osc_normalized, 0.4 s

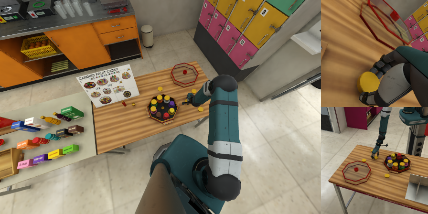R 514 314 18, 0 0 -100, 84 55 0, 42, tips 15 17 124, 22 75 125, 4 74 125. Base. Head 40 66. Camera -14 212 927, 31 26 -91, 64 -77 0

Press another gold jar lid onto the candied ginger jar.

[-0.077, 0.022, 0.366, 0.000, -0.004, 0.026, 0.46, 0.000, 0.000, 0.000, -0.003, -0.014, -0.006, -0.002, -0.019, -0.003, 0.000, 0.000, 0.000, 0.000, 0.000]
